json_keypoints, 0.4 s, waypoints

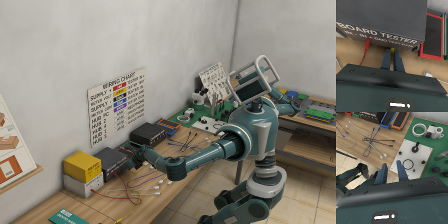R 291 -390 259, 54 39 -74, 59 -81 -1, 26. L 572 364 41, 66 -1 -75, -1 -100 0, 10. Base. Camera -373 1526 1087, 46 -78 -43, -85 -53 4
{"right": {"points": [226.8, -437.6, 348.3, 278.0, -371.6, 259.1, 304.9, -408.8, 258.9]}, "left": {"points": [492.3, 364.8, 131.2, 571.3, 349.2, 41.0, 571.7, 378.8, 41.1]}, "base": [0.0, 0.0, 0.000]}

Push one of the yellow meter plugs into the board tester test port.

{"right": {"points": [227.1, -437.5, 348.2, 278.3, -371.5, 259.0, 305.3, -408.8, 258.8]}, "left": {"points": [499.1, 365.0, 130.1, 578.3, 354.2, 40.0, 578.6, 374.3, 40.1]}, "base": [0.1, 0.0, 0.000]}
